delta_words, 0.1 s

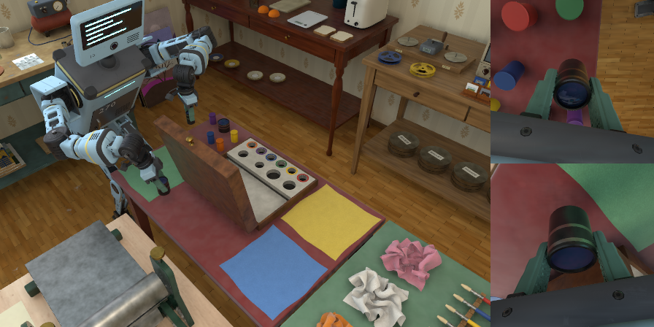R -349 1047 1055, 35 93 6, -19 0 98, 48. L -286 1018 1445, -1 100 -1, -49 1 87, 35. Base. Camera 1126, -3 67 74, 100 4 0

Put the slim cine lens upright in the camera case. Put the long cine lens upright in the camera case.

R left 20 up 15 away 10 cw 1 close 7 L up 10 away 6 cw 8 close 7
